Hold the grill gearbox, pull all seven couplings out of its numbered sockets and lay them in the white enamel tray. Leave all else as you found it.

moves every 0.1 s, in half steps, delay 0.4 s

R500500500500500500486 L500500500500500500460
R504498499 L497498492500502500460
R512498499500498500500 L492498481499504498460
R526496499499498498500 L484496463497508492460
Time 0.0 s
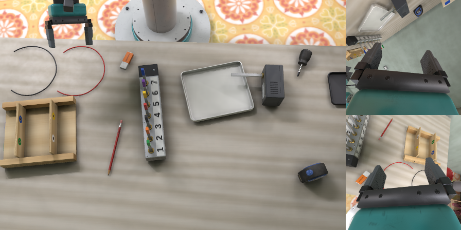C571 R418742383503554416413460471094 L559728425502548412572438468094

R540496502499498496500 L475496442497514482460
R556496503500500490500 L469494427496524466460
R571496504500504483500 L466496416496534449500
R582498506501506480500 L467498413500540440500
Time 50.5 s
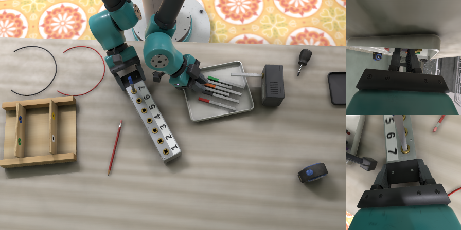C571 R458781370537559428411500454060 L512782368563575479532500595014

L494458502501492516500
L487444506504484531500
L477444509509478548500
L464454511510474561500
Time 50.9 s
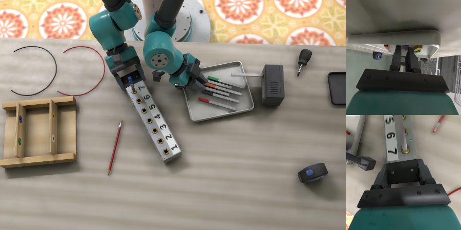C571 R458781370537559428411500454060 L512780368563575479532500595014

L452460511507472570500
L442464511504474573509
L435470508500476573500
L433476505497476573500
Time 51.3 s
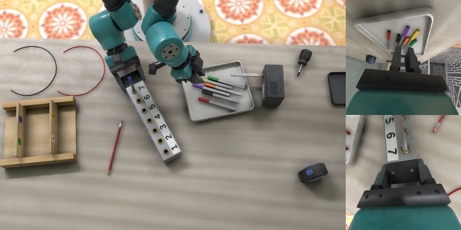C571 R458781370537559428411500454060 L508769369541590490518503598014

L431480499495472569500
L432486496493470563500
L434490492491470557500
L437494486492466552500
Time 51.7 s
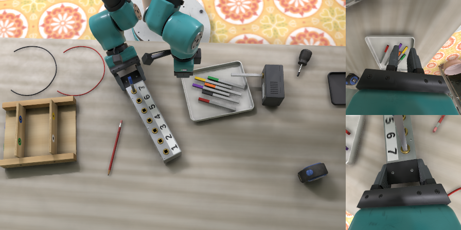C571 R458781370537559428411500454060 L495761372490599494497505600023

L436498481493464546500
L438502477492472535500
L441504475495484521500
L446506474498494511500
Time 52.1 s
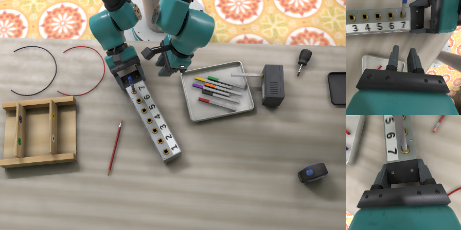C571 R458781370537559428411500454060 L481758370450585482472504596023

L455504477
L470502484
L478500489
L487502495
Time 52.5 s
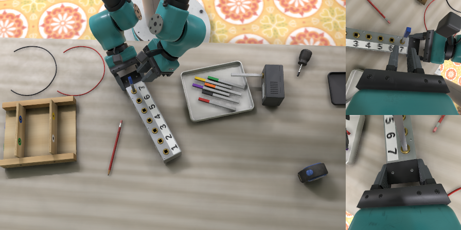C571 R458781370537559428411500454060 L468758365438571468455500589023

hold
hold
L502500499500498500477
hold
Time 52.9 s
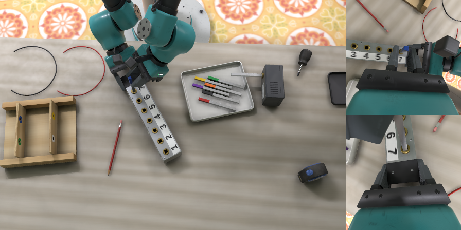C571 R458781370537559428411500454060 L462759362437571468455499589023

hold
hold
hold
hold
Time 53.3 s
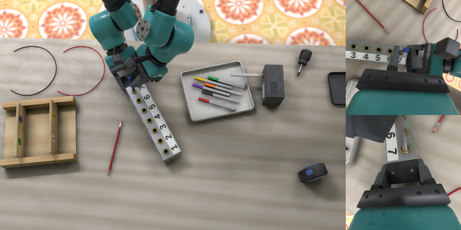C571 R458781370537559428411500454060 L461759362437571468454500589016

hold
L500492500
L500482500
L500466500
L500452500
L511446502500502500500
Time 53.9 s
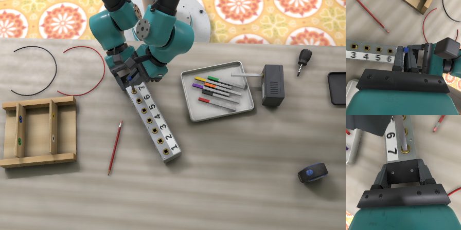C571 R458781370537559428411500454060 L461759362437571468454500589007

L523448506499502496500
L546472507499512481500
L569498508503526462500
L579518506506532449500
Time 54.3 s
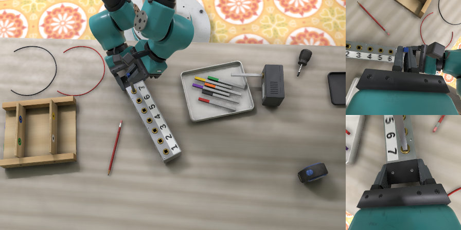C571 R458781370537559429411500454060 L461752362437571468454500589007

L576528504508532441500
L573538500508532434500
L575540499508530427500
L575542499505528423500
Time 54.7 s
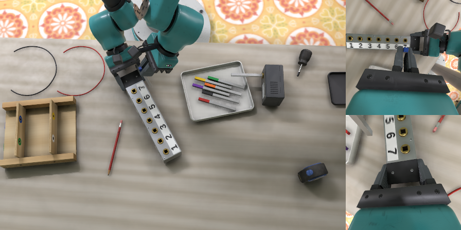C571 R458781370537559429411500454060 L473746364448582476467507594007

L571542497504528422500
L567544495501528421500
L564546494497528422500
L557548495495526430500
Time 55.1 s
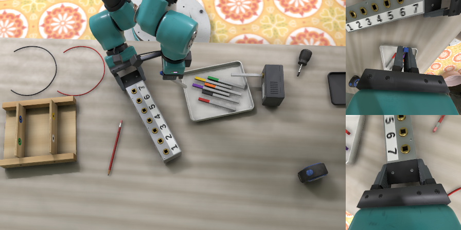C571 R458781370537559429411500454060 L487753364484598488492510599007

L544548494496522442500
L531546496498516458500
L519540499500510478500
L509528499
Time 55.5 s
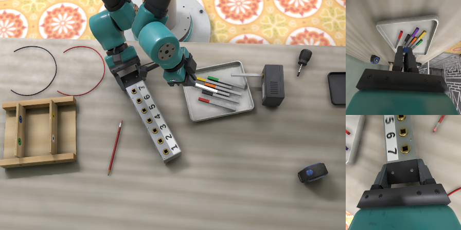C571 R458781370537559428411500454060 L504763362544588485521506598007

L503512501502500499500
hold
hold
L500510500
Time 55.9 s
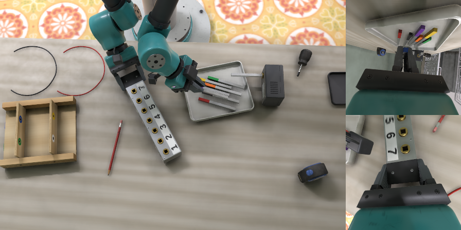C571 R458781370537559429411500454060 L510772361563574478532501595007

R500500500500500500500 L500520500
L500530500
L500534500
L500530500
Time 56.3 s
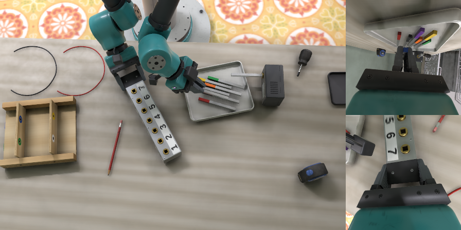C571 R458781370537559429411500454060 L510773362563574479531500595007

L500520500
hold
L500502500
hold
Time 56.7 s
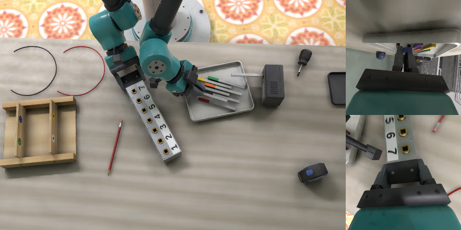C571 R458781370537559429411500454060 L510780362563574479531500595007

hold
L499500498500500500510
L500500500500500500507
L500500500
hold
L500498500
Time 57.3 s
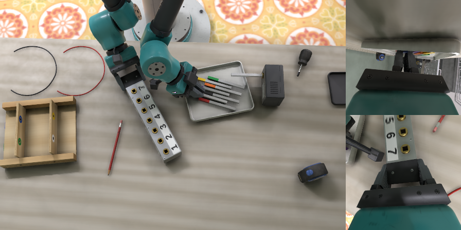C571 R458781370537559429411500454060 L510782362563574479531500595007

L500488500
L500472500
L506448501
L515428504500500500540
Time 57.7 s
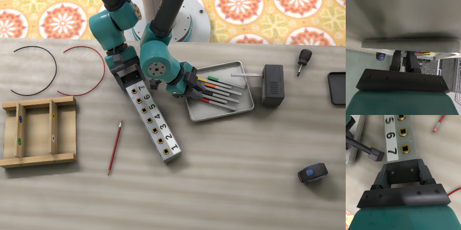C571 R458781370537559429411500454060 L510782361563574479531500595014

R504500502500504500500 L534420511500500500540
R509500506500510500500 L553422517500500500540
R520500511500518500500 L571430522500500500540
R526500513500524500500 L580444525500500500540
